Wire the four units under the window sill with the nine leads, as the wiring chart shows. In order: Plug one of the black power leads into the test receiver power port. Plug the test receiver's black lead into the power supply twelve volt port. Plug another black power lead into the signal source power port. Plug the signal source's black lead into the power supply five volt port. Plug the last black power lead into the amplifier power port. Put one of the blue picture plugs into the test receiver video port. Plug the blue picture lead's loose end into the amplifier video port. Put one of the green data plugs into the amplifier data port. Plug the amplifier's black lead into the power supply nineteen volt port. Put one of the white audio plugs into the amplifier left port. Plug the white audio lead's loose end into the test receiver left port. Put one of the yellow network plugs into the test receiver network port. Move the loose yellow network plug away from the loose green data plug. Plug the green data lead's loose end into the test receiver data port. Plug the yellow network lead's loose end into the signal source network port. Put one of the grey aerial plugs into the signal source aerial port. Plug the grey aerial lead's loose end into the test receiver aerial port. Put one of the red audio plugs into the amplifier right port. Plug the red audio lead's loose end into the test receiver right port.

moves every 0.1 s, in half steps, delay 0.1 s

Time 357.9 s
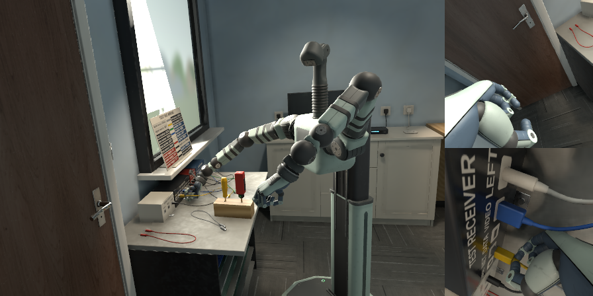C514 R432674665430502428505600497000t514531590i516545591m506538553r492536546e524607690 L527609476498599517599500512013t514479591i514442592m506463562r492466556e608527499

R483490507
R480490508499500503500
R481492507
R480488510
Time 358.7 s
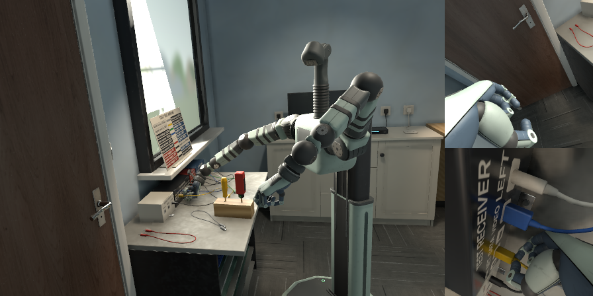C514 R431673665431502428506600496000t514532590i516546591m506538553r492536546e523609687 L528609476498598517599500512013t514479591i514442592m506463562r492466556e607527499

R490492506
R499494503r500500501
R501496502t501504497i501495497m500500502r500499502
Rt501496500i500505500m500499506r500498505
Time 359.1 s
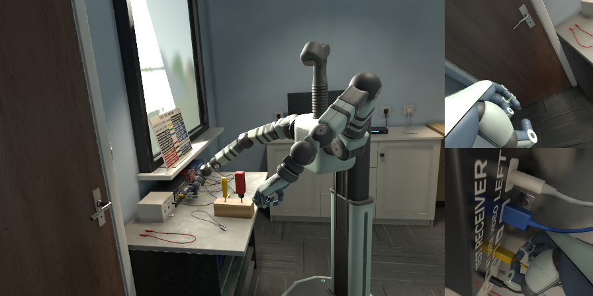C514 R431673665430501428505600496000t514531590i516546591m506538553r492536547e524607689 L527609476498599517599500512013t514479591i514442592m506463562r492466556e607527499

Rt500490502i498511501m500500507r500499505
Rt500489501i498512501r500499505
Rt500491501i498510501m499500504r500499505
Rt500496500i499504500
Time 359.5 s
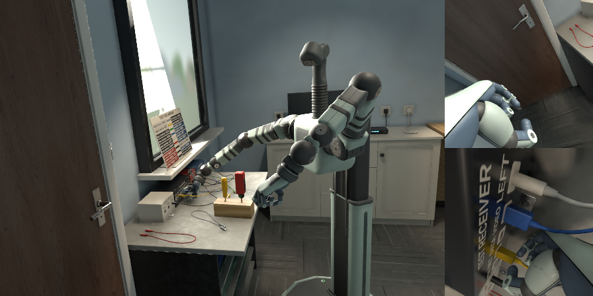C514 R431673665430501428505600496012t514522591i514556592m506537560r492534552e524607689 L527609476498599517599500512013t514479591i514442592m506463562r492466556e608527499

Rt500499500i500501500
Ri500499500r500500501
Rt500501500r500500501
R503498503
R512496513
